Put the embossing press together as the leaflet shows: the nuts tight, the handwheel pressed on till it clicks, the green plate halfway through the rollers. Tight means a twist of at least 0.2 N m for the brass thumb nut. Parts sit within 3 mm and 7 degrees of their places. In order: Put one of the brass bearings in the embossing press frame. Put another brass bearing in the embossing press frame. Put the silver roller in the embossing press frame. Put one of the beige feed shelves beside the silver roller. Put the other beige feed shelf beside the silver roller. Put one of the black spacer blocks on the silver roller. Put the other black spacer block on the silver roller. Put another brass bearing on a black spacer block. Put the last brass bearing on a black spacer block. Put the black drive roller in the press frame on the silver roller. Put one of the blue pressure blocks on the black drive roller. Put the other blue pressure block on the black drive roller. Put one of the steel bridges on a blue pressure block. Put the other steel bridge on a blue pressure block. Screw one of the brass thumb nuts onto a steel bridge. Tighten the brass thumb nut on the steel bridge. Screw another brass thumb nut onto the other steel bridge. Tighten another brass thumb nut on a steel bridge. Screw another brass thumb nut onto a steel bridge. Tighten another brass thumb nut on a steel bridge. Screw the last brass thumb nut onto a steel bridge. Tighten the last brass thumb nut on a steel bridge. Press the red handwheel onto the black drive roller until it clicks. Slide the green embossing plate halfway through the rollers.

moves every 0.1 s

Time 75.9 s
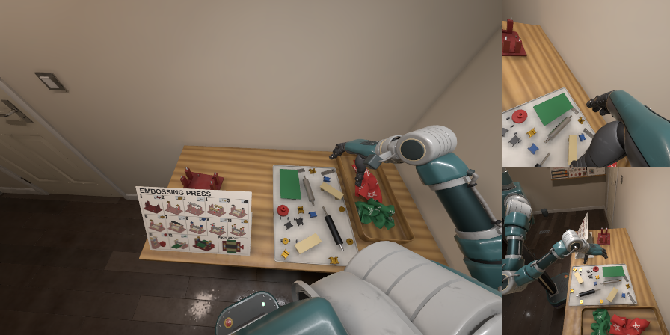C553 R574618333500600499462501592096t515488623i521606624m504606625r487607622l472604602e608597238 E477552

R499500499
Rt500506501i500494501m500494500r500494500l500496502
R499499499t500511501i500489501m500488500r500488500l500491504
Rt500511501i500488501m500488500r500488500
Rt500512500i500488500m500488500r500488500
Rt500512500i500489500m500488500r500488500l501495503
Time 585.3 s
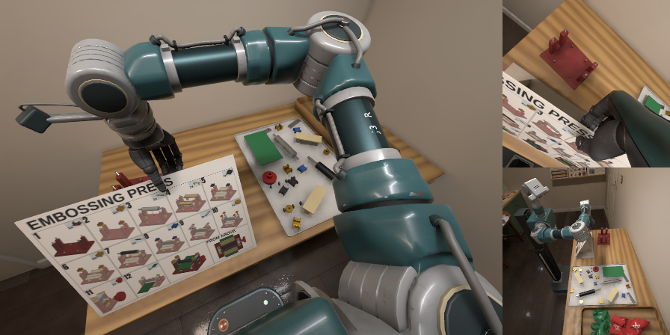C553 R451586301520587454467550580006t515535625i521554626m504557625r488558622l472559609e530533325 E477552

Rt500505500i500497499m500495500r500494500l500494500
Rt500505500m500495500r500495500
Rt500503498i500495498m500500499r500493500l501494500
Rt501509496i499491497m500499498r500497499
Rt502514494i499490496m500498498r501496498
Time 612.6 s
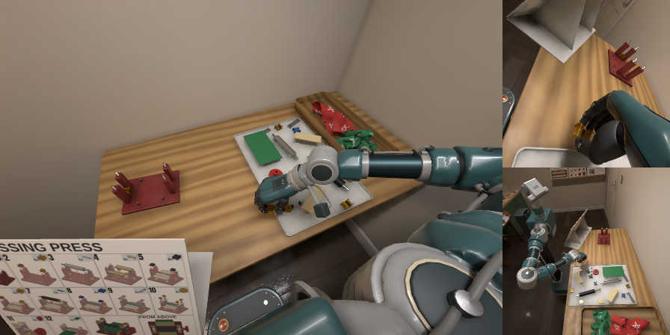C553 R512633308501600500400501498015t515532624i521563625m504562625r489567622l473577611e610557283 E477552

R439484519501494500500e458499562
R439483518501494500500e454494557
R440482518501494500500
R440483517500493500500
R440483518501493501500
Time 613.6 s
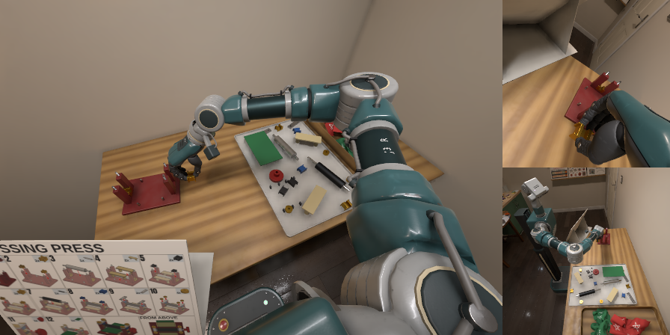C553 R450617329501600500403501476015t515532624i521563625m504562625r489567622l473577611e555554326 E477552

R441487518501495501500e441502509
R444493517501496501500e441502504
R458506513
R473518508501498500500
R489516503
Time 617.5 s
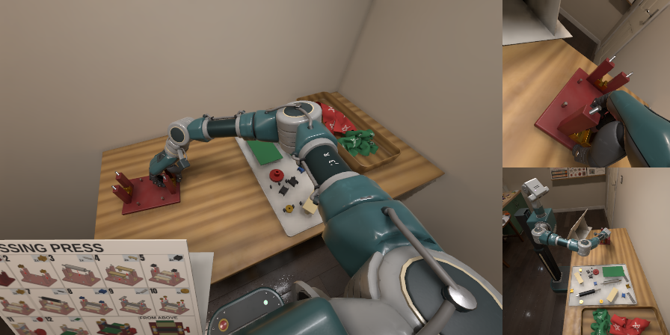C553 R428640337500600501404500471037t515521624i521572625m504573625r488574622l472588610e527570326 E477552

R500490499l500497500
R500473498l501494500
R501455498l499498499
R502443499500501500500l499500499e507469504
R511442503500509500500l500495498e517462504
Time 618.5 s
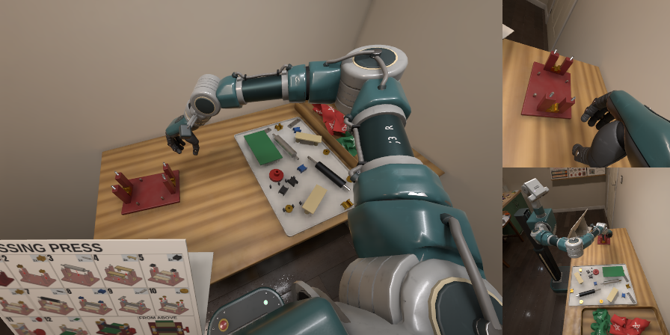C553 R452610347500600501405500531037t515521624i521573625m504573625r488574622l472576609e552544325 E477552

R549511522500540500500
R547512521500540500500
R546510520500541500500
R545511520499541499500e519505494
R545511520500541499500e515505495
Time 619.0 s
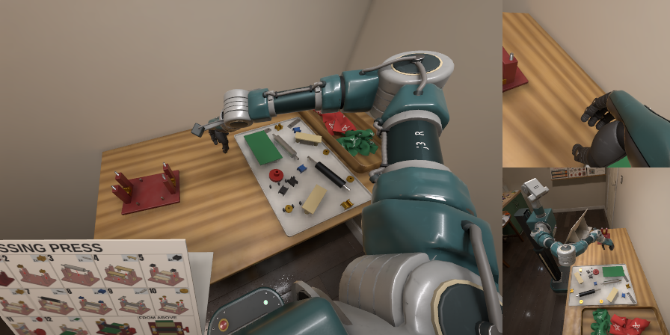C553 R477616358500600500449500586037t515521624i521573625m504573625r488574622l472576609e567544321 E477552

R545511520500541499500e512506496
R545511520500541499500e509506497
R545511521500541499500e504506499
R547511521500541499500e504507499
R548511521499540499500e504507499
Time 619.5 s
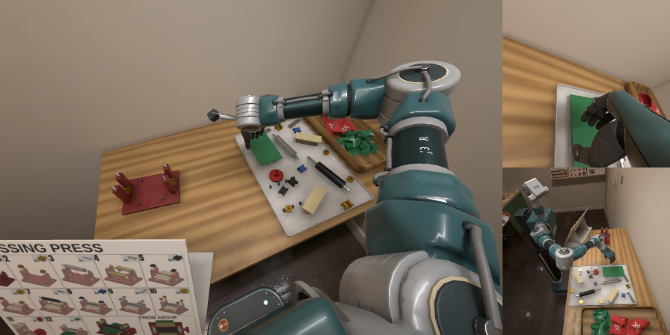C553 R501621369500600500519500598037t515521624i521573625m504573625r488574622l472576609e572547319 E477552

R550512522499540499500e501507500
R553513523499541499500e499508501
R554513524500540499500e501509500
R554514524500537500500e501509500
R548516521500530500500
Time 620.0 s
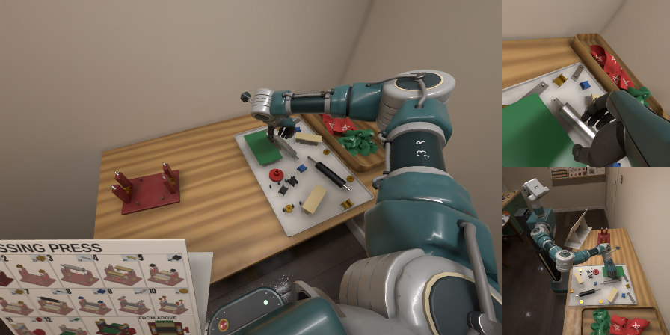C553 R529628381500600500577500564037t515521624i521573625m504573625r488574622l472576609e573551319 E477552

R537518516500521499500
R522516509500513499500
hold
R501501499
hold
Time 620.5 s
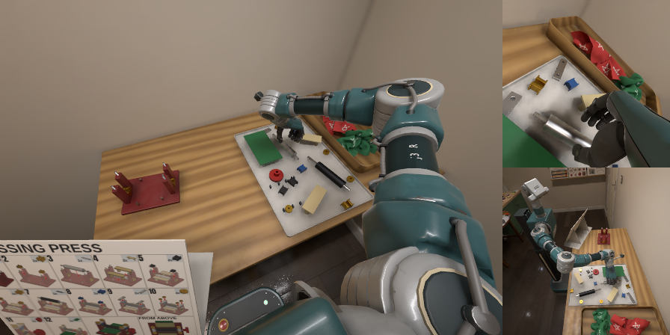C553 R537633385501600500586499551037t515521624i521573625m504573625r488574622l472576609e572554319 E477552

hold
hold
R499508499r500498499l500499500
R499518498499500499500t501505500i500497500m500498500
R499522498t500501500i500499500m500499500r500499500l500499500
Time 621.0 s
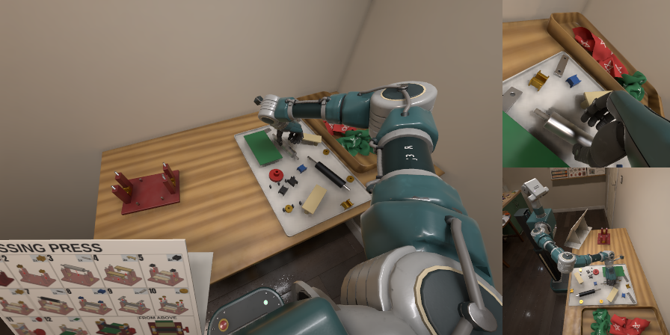C553 R537638385502600499586499551034t515523624i521571625m504572625r488572621l472575609e571556320 E477552

R499519499t501506499i500496499m500498499
R499514499t500498500i500501500m499500500
R499510498m500501500
hold
hold
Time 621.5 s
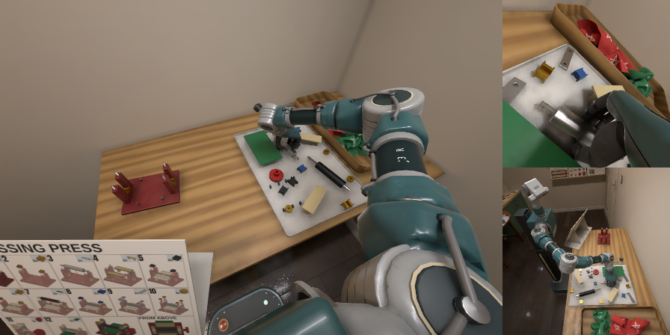C553 R537644385502600499586499551035t515522624i521572625m504572625r488573622l472575609e570560320 E477552

R500499499
hold
Rm500499500
hold
hold
R500498498
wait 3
Rt500505500i500495500m500495500r500495500l500495500
Rt500510500m500490500l500490500
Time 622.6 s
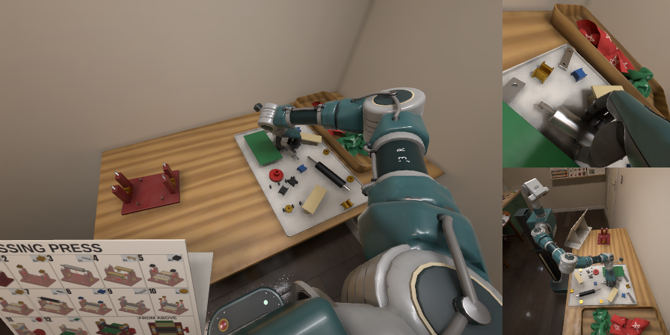C553 R537644384502600499586499551033t515522624i521571625m504570625r488572622l472574609e570559320 E477552

Ri500495500m500495500r500494500l500495500
Rt500499500i500495500m500501500r500494500l500494500
Rt500505498i500497499m500497498l500496500
Rt501517495i500492498m500494498r500497499
Rt503529490i500488496m500492497r500496499
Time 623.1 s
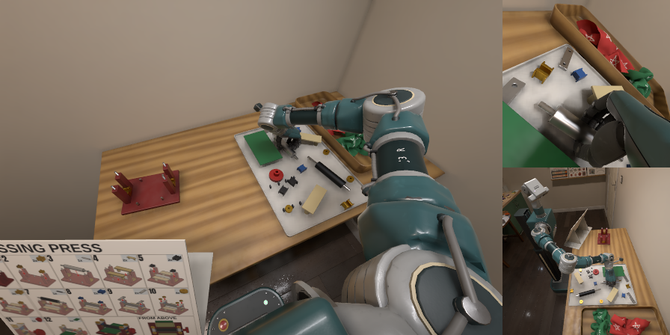C553 R537644384502600499586499551025t515526624i521566625m504566625r487566622l472564610e570559320 E477552

Rt503530490i499487496m500492498
Rr500495499
Rt502527490i499486495
Rm501491497r501495498
Rt501527490
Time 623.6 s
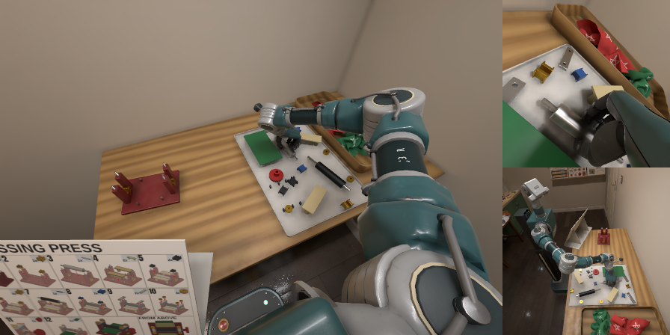C553 R537644384502600499586499552023t516528624i520567625m504566625r487565622l472563610e570559320 E477552

hold
hold
R499480499e503490499
R496463497501499500500e507481498
R480455491501494500500
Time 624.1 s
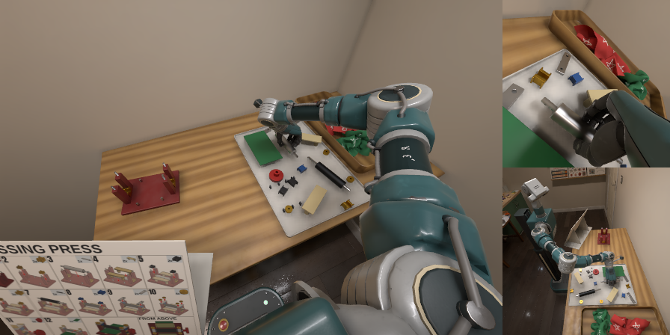C553 R536637384501600499586499552023t517528624i520567625m504566625r488565622l472563610e571556319 E477552

R463462482500490500500
R447473477500486500500
R441484474499484500500t499526491r500497499e478494509
R439490473499483500500e473493510
R439490473500482500500e470494510
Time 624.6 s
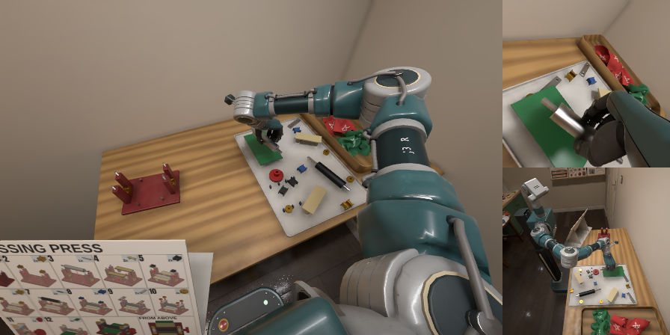C553 R511625374502600499571499571023t516528624i520567625m504566625r487565622l472563610e564550322 E477552

R439490473500481500500e469497509
R439490473500480500500e468497508
R439490473500479500500e466496507
R440490472500478500500e466494505
R440490472500478500500e463496504
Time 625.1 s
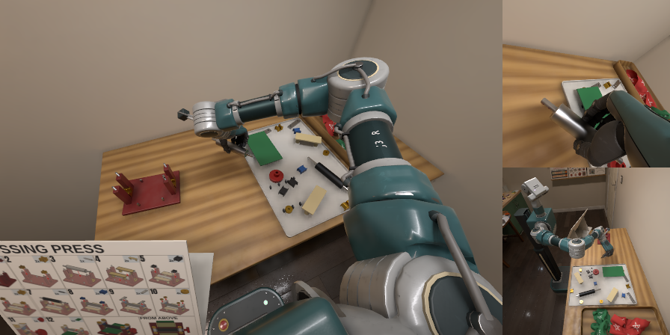C553 R480621361502600500540499591023t516528624i520566625m504566625r487565622l472563610e547548327 E477552

R440490473500479500500t499527490e463495502
R439489474500479501500e462497501
R439490473499479500500e462499499
R439489473499480500500e458496496
R439490472500481500500e458497494
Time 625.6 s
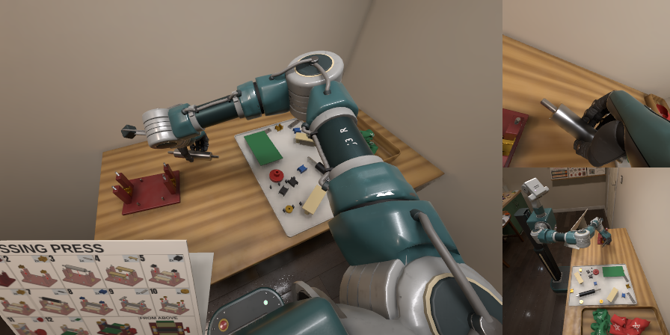C553 R448616348503600499504500600023t516528624i520566625m504566625r487566622l472563610e526546327 E477552

R439489473501482501500e458498492
R440491472500482501500e458500490
R441495473500484500500e457503487
R444501475500486500500e457508485
R458512481500490500500t498526490i500486496m500491496r501496499e467511487
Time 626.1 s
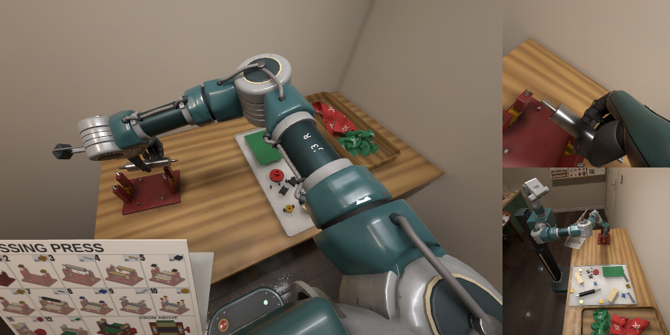C553 R417614335503600500474501597023t516528624i520566625m504566625r487566622l472563610e504546321 E477552

R474520488500494501500
R490516495
R498506498
hold
hold
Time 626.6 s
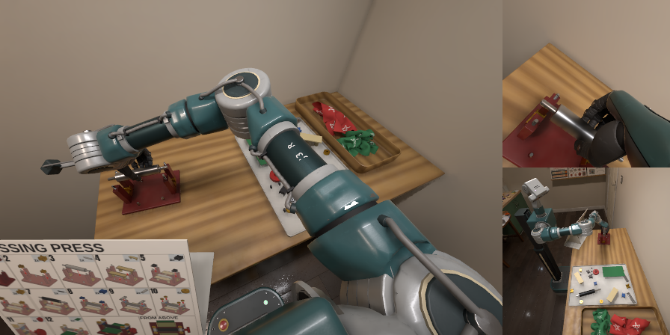C553 R410620332503600500469500595023t515528624i521566625m504566625r488566622l472563610e498550319 E477552

hold
hold
R501499500
hold
hold
R500499499
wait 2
R500500498501502499500
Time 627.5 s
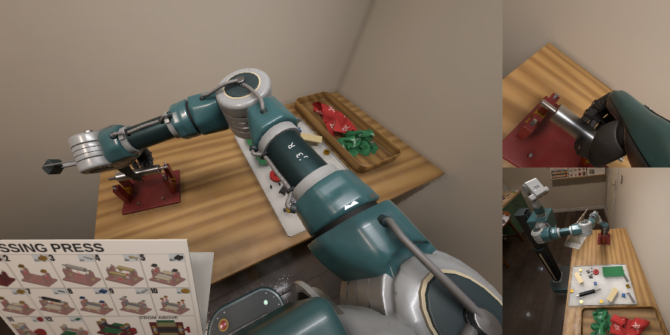C553 R411620333502600500469500595023t515528624i521566625m504566625r488566622l472563610e498550319 E477552

R500502498501503499500e495508498
R499504498501502499500e497513499
R500504499e498513500
R500506499e499512499
R500509499e501517500
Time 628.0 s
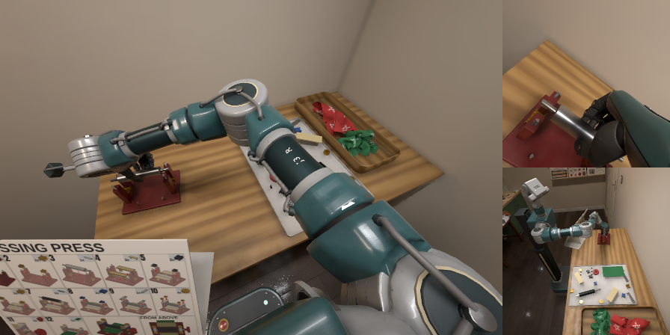C553 R411623332504600501472500596023t515528624i521566625m504566625r488566622l472563610e497556318 E477552

R500514499e500522499
R500519499
R501522499e501522498
R500523499e501526497
R500523499e502528496
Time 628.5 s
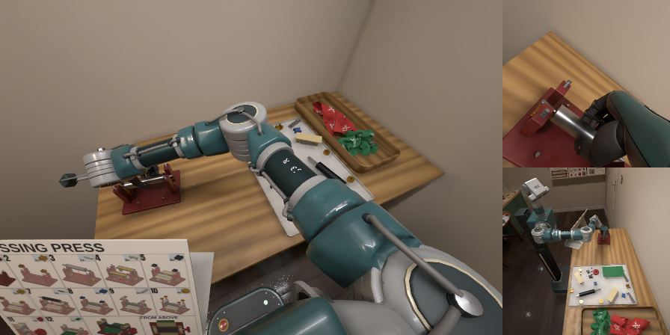C553 R411633332504600501471500596023t515528624i521566625m504566625r488566622l472563610e498567318 E477552

R500520500e501526495
R501515499e501523495
R500508499e501515496
R500503499
Rt500527490
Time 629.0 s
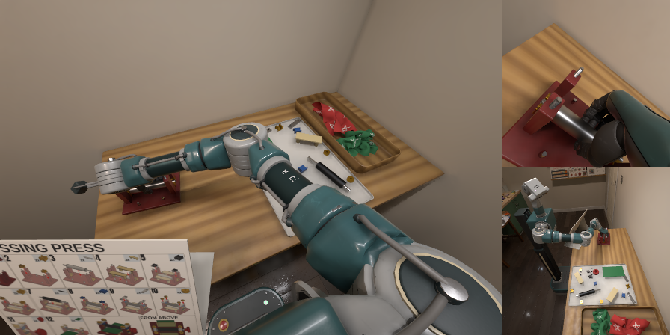C553 R410640333504600501471500596023t515528624i521566625m504566625r488566622l472563610e498577316 E477552

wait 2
R500500499t500514496i500493498m500495498r500498499
R500500499500501500500t499500500i500499500m500499500r500499500
Rt500499500i500501500m500501500r500501500l500501500
R500499499500500500500t500499500i500502500m500502500r500502500l500502500
Rt500499500i500502500m500503500r500503500l500503500
Rt500498500i500503500m500503500r500503500l500504500
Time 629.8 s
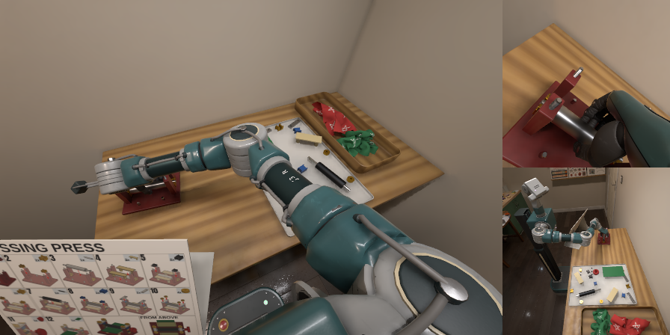C553 R410640333504600501472500596028t515525624i521568625m504568625r488568622l472565610e498577316 E477552

R501500499t500491500i500508500m500508500r500509500l500511500
Rt500487500i500513500m500512500r500512500l500516500
Rt500484500i500517500m500516500r500514500l499520500
Rt500488500i500512500r500512500l501512500
Ri500506500
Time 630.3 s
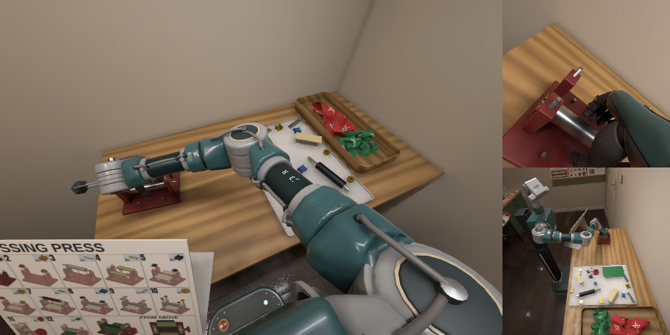C553 R411640333504600501472500596063t515508625i521586625m504585625r488585622l472588610e498577316 E477552

Rl501502499
hold
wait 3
R500499499
hold
R500490499
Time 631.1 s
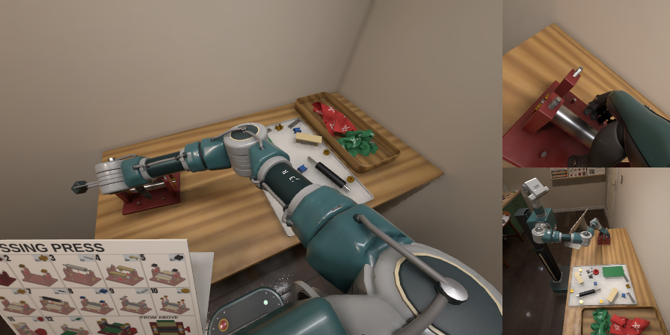C553 R411640333504600501472500596067t515505624i521588625m504587625r487588622l473587610e498577316 E477552

R500474498
R502458499
R506446501500501500500e505473509
R518448506500502500500e516472513
R535460513500503500500e532478517
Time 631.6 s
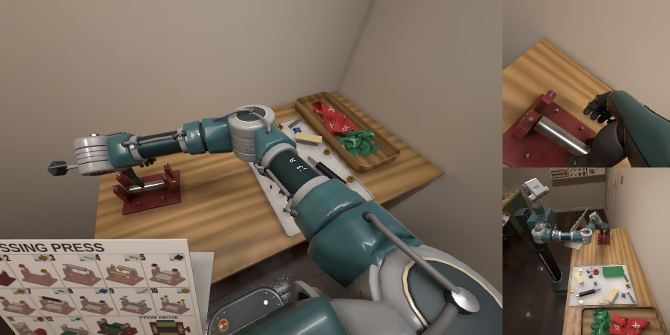C553 R414620334503600502473499596067t515505624i521588625m504587625r488588622l473587610e502566320 E477552

R550478520500504500500e544489518
R557493523500505500500e552497516
R558501523499506500500e553502512
R558504523499506500500e553503508
R558504523500506500500e555500505
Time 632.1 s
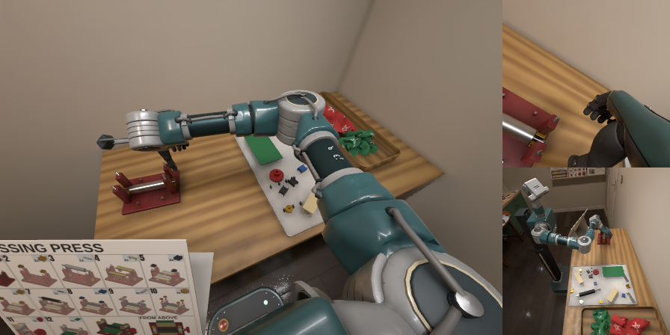C553 R442615345503600501482500598067t515505624i521588625m504587625r488588622l473587610e528564327 E477552

R558504523500506500500e554500501
R558504523500507500500e553501497
R558504523500507500500e550499494
R558505522500507499500
R558503523500507499500
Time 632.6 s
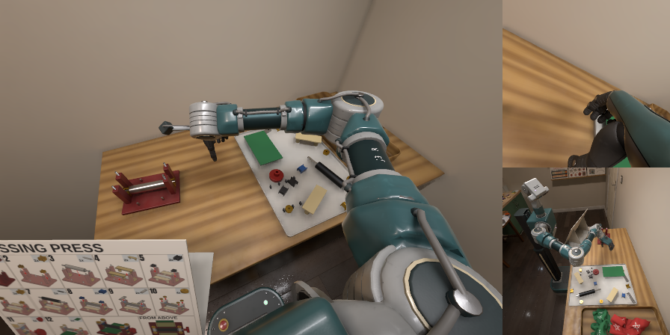C553 R472618357502600500494500600067t515505624i521588625m504587625r488588622l473587610e556563325 E477552

R557503523500507500500
R557504523500508500500e546498483
R558504522500507500500e541495482
R558503523500507500500e540495480
R558503523500507500500e537496479
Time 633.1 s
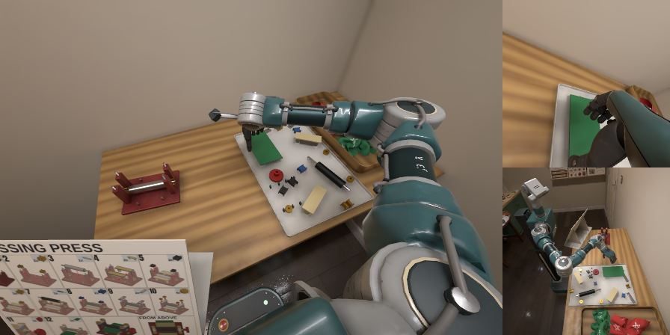C553 R502620369502600500507500600067t515505624i521588625m504587625r488588622l473587610e578562316 E477552

R557504523500507500500
R557504523501507500500
R558503523501507500500
R558503523500506500500
R558503523500506500500
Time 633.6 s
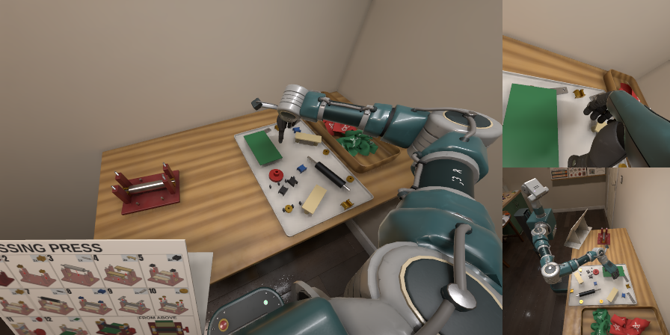C553 R533622381501600499519501598067t515505624i521588625m504587625r488588622l473587610e592561305 E477552

R557504522500505500500e516496485
R556505522501505500500e513497487
R549507519501504500500e508499492
R537512514501503500500e504501496
R522511508
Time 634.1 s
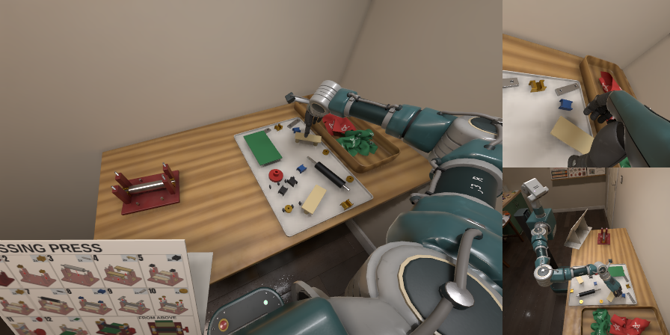C553 R559626392501600499526501596067t515505624i521588625m504587625r488588622l473587610e598560300 E477552

R509506503
hold
R499499498
hold
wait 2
R498499498
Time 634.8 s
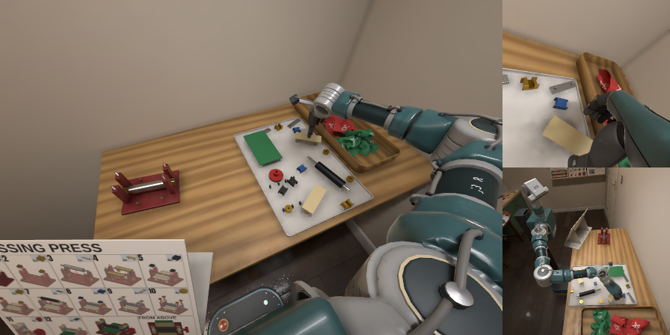C553 R562628393501600500527500596067t515505624i521588625m504587625r488588622l473587610e598561299 E477552

hold
hold
hold
R499509499499501500500t500505500i500494500m500494500r500495500l499499499
R499518498t500511500i500489500m500489500r500490500l499493499
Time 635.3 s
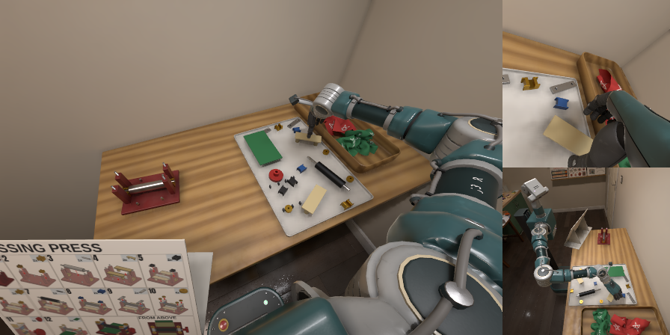C553 R561629393501600499527500596065t515506624i521586625m504586625r488587622l473586610e598561300 E477552

R500523498t500512500i500488500m500488500r500489500l499493499
R501520499t500511500i500488500m500488500r500488499
R499515499t500510500i500495500m500495500r500494499l500493499
R499509499t500503500i500495500m500495500r500494500l500495500
R499504498t501500500i500498500m500499500r500495500l500494500
